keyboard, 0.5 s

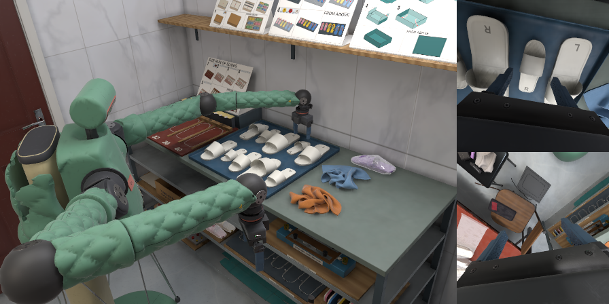R 11 769 795, 0 100 0, -23 0 97, 110. L 324 955 1843, 0 100 0, 62 0 -78, 78. Base. Camera 1043, -4 49 87, 100 8 0

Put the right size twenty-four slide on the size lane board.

L> d1 f50
